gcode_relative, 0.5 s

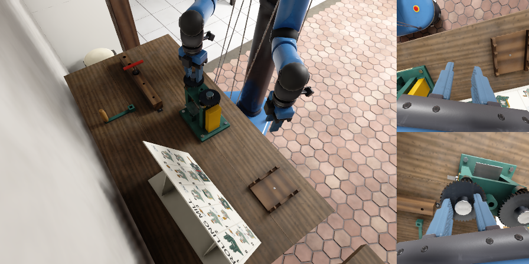R 443 139 209, 0 0 -100, -36 93 0, 38. L 334 470 191, 0 0 -100, 42 91 0, 33. Base. Camera 796 718 880, -28 -45 -85, -83 55 -1

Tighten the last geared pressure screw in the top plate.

T1 G91 G1 X-0.1 Y-0.1 Z-0.1 A0.2 B0.0 C62.3 S38.1
T2 G91 G1 X0.0 Y0.0 Z0.0 A0.0 B0.0 C0.0 S32.1
